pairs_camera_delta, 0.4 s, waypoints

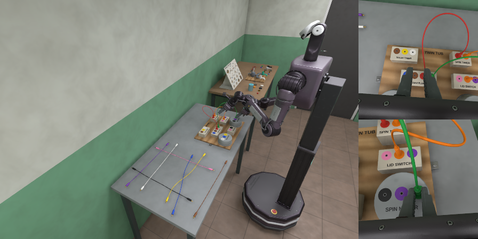R 542 -33 1830, -50 50 71, 51 -50 70, 11. L 336 -64 1604, -50 50 71, 51 -49 70, 19. Base. Camera 1095, -4 -83 -56

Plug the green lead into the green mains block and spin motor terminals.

R: position x=+0 y=-2 z=-1 rotation rx=+0.2 ry=-0.1 rz=+0.2 grip=+15 | L: position x=+0 y=+0 z=+0 | base forward=+0 left=+0 turn_left=+0.0
